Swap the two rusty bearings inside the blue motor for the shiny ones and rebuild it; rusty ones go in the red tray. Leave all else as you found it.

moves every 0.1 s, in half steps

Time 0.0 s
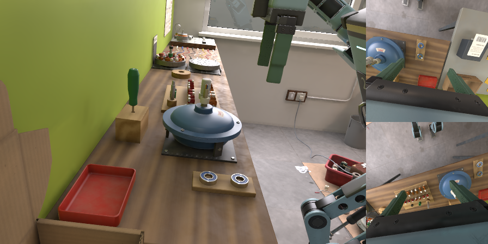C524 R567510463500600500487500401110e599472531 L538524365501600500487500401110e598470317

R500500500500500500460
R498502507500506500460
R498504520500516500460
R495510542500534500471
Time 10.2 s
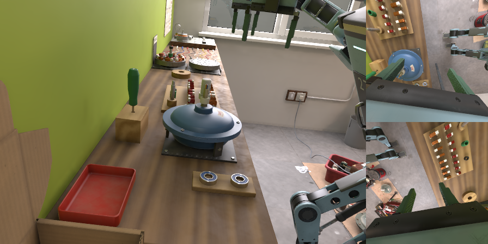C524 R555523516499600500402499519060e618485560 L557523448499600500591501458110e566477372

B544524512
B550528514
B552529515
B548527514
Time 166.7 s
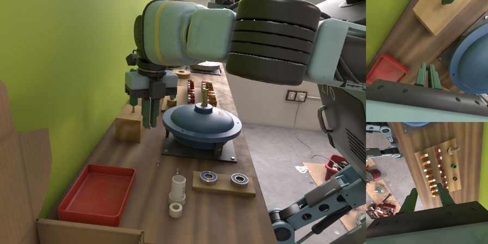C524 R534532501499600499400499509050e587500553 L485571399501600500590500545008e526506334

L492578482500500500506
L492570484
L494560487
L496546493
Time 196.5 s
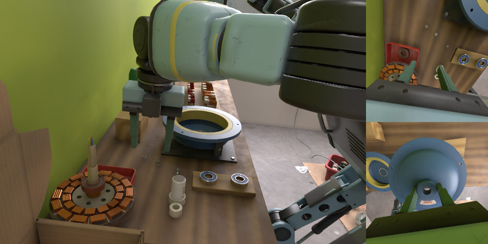C524 R523526495500600500488500599049e577491546 L489570371499600500600501496056e536506309

L609500510501492497500e526488458
L609500510499492498500
L609500512499492498500
L609500512502492499500
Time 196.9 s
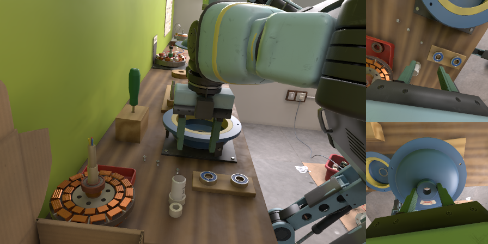C524 R523526495500600500488500599049e577491546 L515569373500600500600500503056e541504302

L609498510502494499500e518492479
L600502509499494498500e509492490
L587508509499494498500e503500497
L568514507e500504500
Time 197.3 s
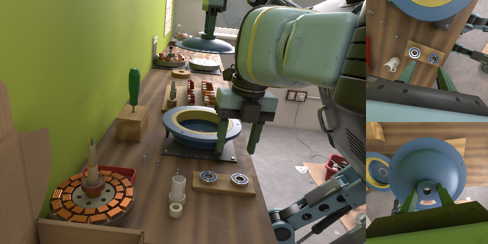C524 R523526495500600500488500599049e577491546 L533570374499600500600501507056e544503299

L544518504501498497500
L522518503
L507514502500498500500
hold
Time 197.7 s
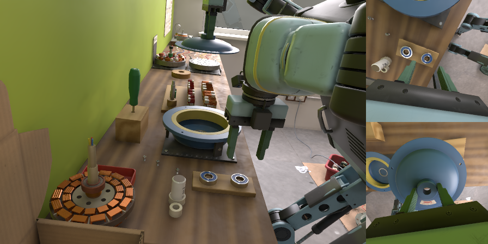C524 R523526495500600500488500599049e577491546 L539573375500600500600500508056e543504299

L500502500
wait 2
L500508500
L500518500
L499534498
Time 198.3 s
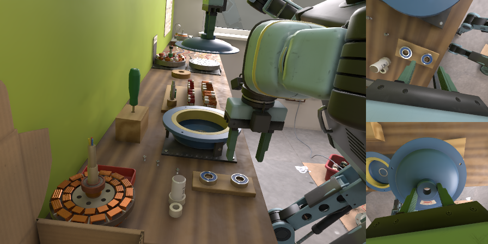C524 R523526495500600500488500599049e577491546 L539575375500600500600500508056e543506299

L499544498
L502548499
L502544499
L500534500e496512501
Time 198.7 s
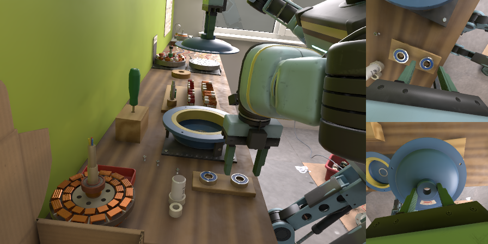C524 R523526495500600500488500599049e577491546 L540585375500600500600500508056e542511300

L500522500
L498512501
L500508500
hold
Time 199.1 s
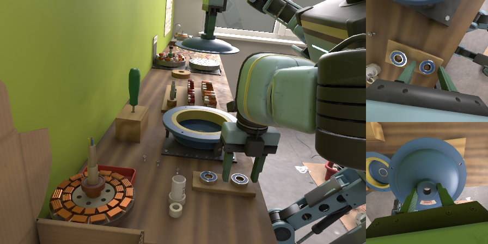C524 R523526495500600500488500599049e577491546 L539588375500600500600500508056e541512300

hold
L502500499499500498460
L500500500499500498460
L500500500500500500460
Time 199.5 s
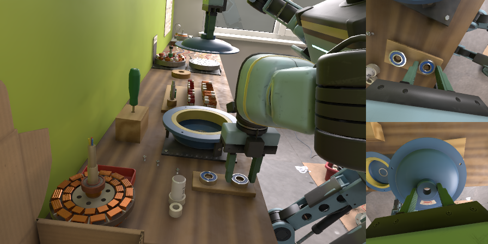C524 R523526495500600500488500599049e577491546 L539588375501600500600499508040e541513300

L500498500501500502460
hold
hold
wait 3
L500498500
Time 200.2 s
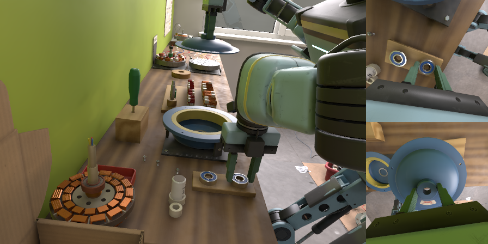C524 R523526495500600500488500599049e577491546 L539588375500600500600500508039e541513300

L500492500
L502482499
L502470499
L500454500
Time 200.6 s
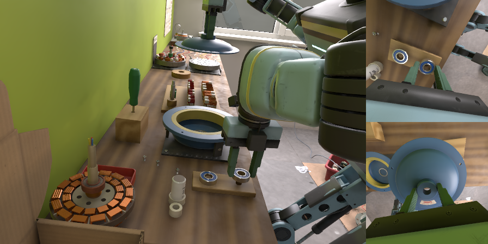C524 R523526495500600500488500599049e577491546 L540585375500600500600500508039e542511300

L499440503
L495438516
Re500500500 L488444534499500498500e483462531
L476462559e465468558
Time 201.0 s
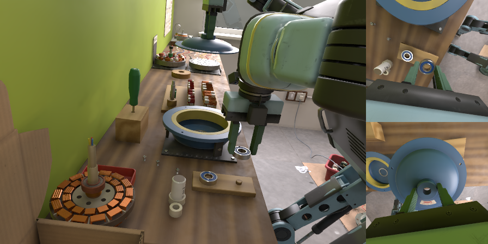C524 R523526494500600500488500599049e577491546 L538571380500600500600500508039e541504302

L469478582e453478581
L463490597
L461494602
L460498606
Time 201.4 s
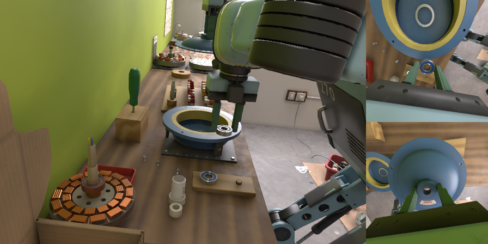C524 R523526495500600500488500599049e577491546 L530569401501600499600499508039e531501322

L459502604
L460510600
L464524588e484516585
L472542568e490522571
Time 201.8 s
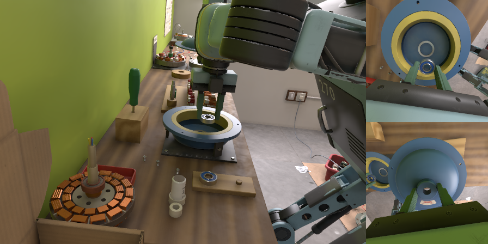C524 R523526495500600500488500599049e577491546 L522572421501600499600499508039e526504343

L480554547
L489554525
L495542510
L497524503
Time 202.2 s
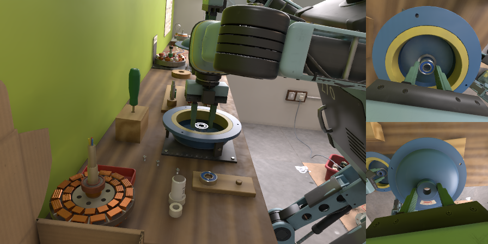C524 R523526495500600500488500599049e577491546 L520582427500600500600500508039e525510351

L500514500
hold
hold
hold
L501502497
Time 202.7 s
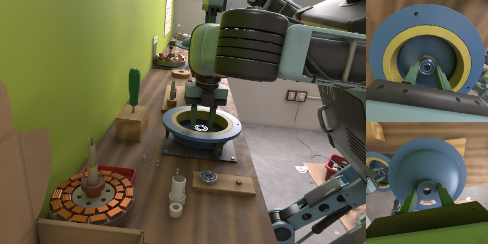C524 R523526495500600500488500599049e577491546 L520584427500600500600500508039e525511351

L501504497
L500506500
L500508500
L500510500
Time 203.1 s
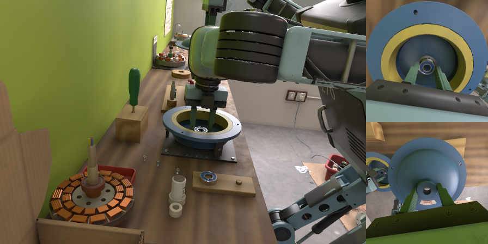C524 R523526495500600500488500599049e577491546 L520585426500600500600500508039e525512351

L502510499
L502508499
L500504500
L500502500
hold
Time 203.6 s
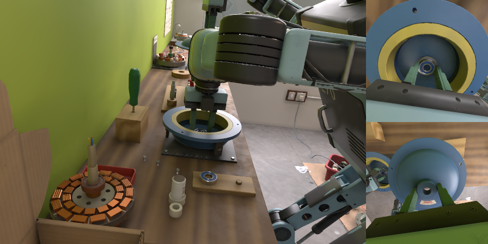C524 R523526495500600500488500599049e577491546 L520587426500600500600500508039e524513351

hold
L500502500500500500517
hold
hold
hold
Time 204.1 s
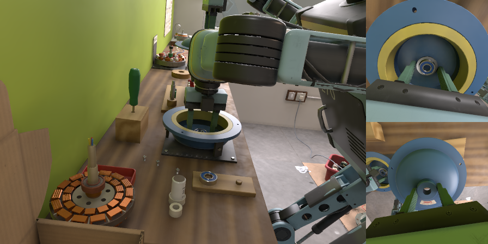C524 R523526495500600500488500599049e577491546 L520587426500600500600500508056e524513351

L500494500
L502482499
L501464497
L499444498
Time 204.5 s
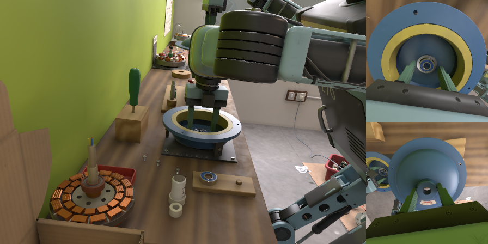C524 R523526495500600500488500599049e577491546 L520583426500600500600500508056e525511351

L495432491500500500492
L488432477
L473442456
L460456438
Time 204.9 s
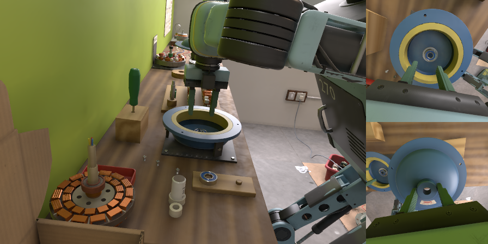C524 R523526495500600500488500599049e577491546 L518571423500600500600500508048e525504345

L450468422e511482431
L446472415e516486427
L444474409e518488428
L444476409
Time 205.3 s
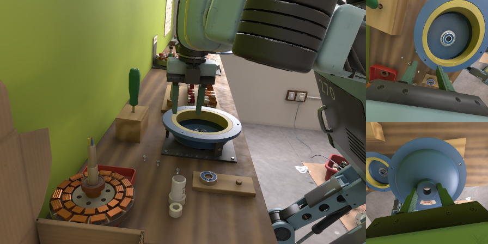C524 R523527495500600500488500599049e577491546 L507564406501600500600499508048e528501330

L442476410
L443478412
L443476412501500502500
L445476411
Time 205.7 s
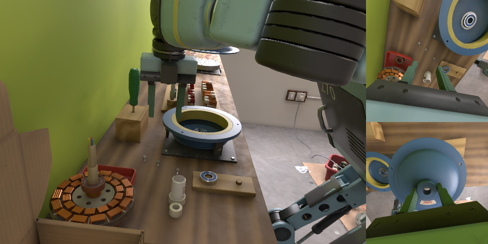C524 R523526495500600500488500599049e577491546 L493558384500600500600499508048e533500318

L444476409
L442476410
L442476410e514492478
L442476410498500501500
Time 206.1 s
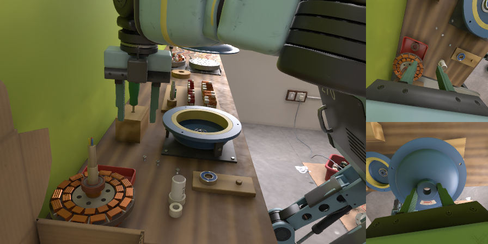C524 R523526495500600500488500599049e577491546 L480553365500600501600499508048e536500311

L445478413
L450482420
L459492436
L469500453
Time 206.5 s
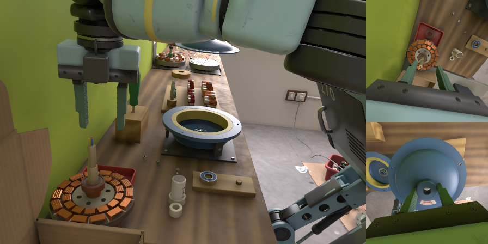C524 R523526494500600500488500599049e577491546 L469549348501600500600499508048e537500310

L483506474
L494506489
L499504498
L500502500
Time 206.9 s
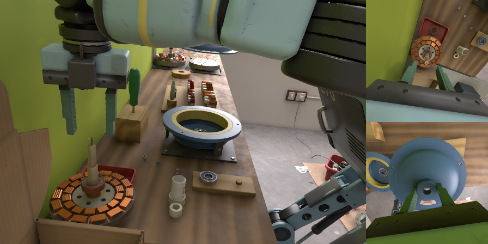C524 R523526495500600500488500599049e577491546 L467550345500600500600500508048e536501310

hold
hold
L500510500
L500524500
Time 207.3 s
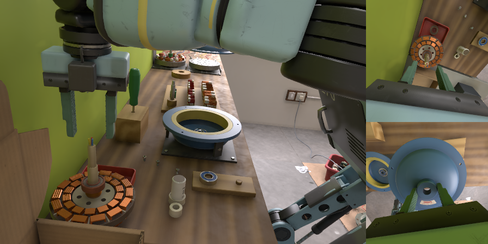C524 R523526495500600500488500599049e577491546 L467552345500600500600500508048e536501310

L499544498
L499560498
L502568499
L500566500
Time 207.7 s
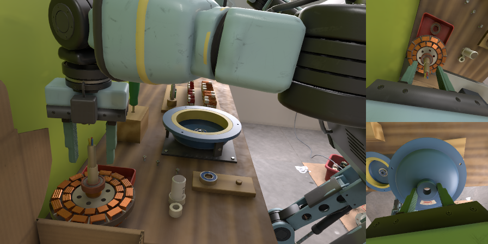C524 R523526495500600500488500599049e577491546 L467565345500600500600500508048e536507309

L500552500
L500538500e500508500
L500522500e502502499
L499510503
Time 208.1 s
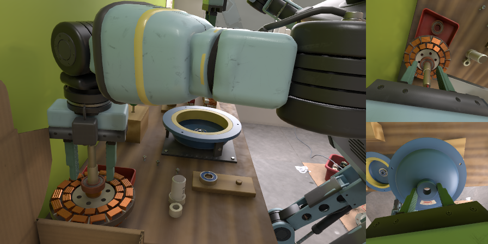C524 R523526495500600500488500599049e577491546 L467572345500600500600500508048e536509309

hold
hold
L501498497500500500460
L501498497500500500460
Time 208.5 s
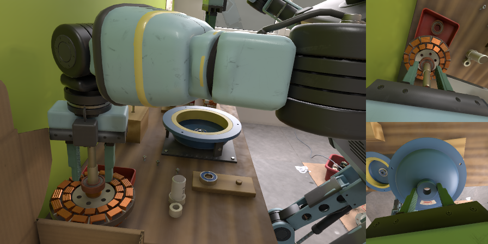C524 R523526495500600500488500599049e577491546 L467572345500600500600500508035e536510309

L500500500500500500460
L500500500500500500472
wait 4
L500496500
L500492500
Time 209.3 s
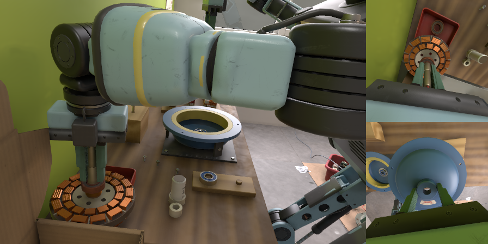C524 R523526495500600500488500599049e577491546 L467572345501600500600499508017e535510309

L500484500
L500472500
L501454502
L501440504
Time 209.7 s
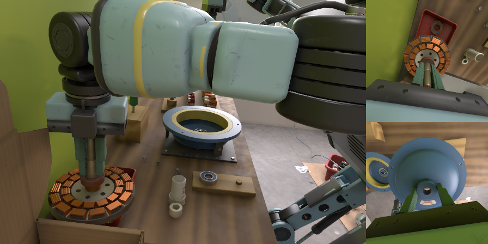C524 R523526494500600500488500599049e577491546 L467567344501600500600499508017e536508309

L503422503
L503414503
L509422514
L521442531
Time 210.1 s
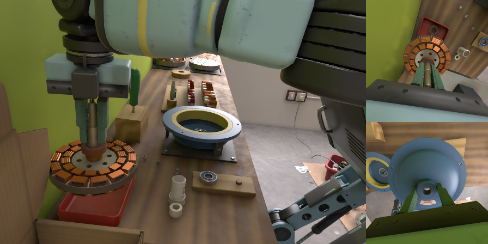C524 R523526494500600500488500599049e577491546 L468554346501600500600499508017e536502310

L534460552
L545474569
L552486580e500486506
L556490585e498486511
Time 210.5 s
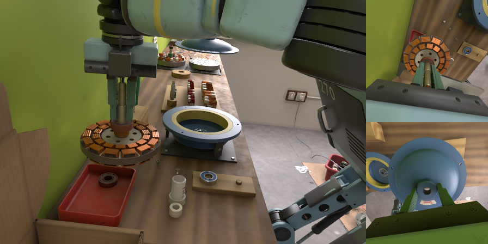C524 R523526494500600500488500599049e577491546 L478549361500600500600500508017e536499310

L558492586e493490517
L557492588e491486524
L555490587e491482528
L556492585e488486534
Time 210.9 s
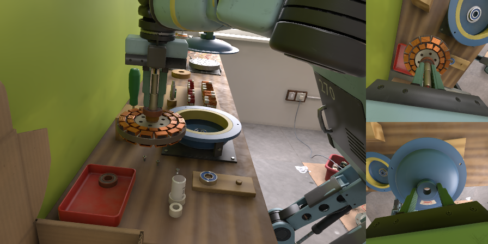C524 R523527495500600500488500599049e577491546 L490549380500600500600500508017e534497315

L556492585e486490539
L557490586e484492546
L557492586e485488549
L557494586e485488556
